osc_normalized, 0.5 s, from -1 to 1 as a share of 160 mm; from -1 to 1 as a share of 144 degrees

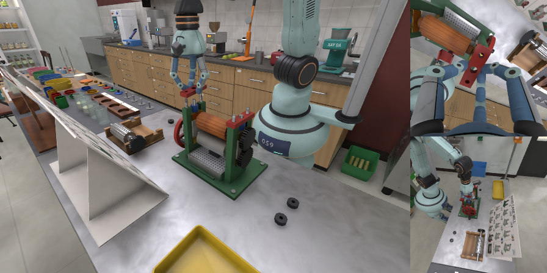R 373 -141 252, -1 0 -100, 2 -100 0, 18, tips 0 -30 147, 13 7 143, -1 7 145. Base. Camera 751 278 424, -61 -59 -52, -69 72 -1

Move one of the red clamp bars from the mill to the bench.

[-0.200, -0.568, 0.054, 0.008, 0.003, 0.122, 0.95, 0.000, 0.000, 0.000, 0.015, -0.008, 0.004, -0.004, 0.000, 0.007, 0.000, 0.000, 0.000]
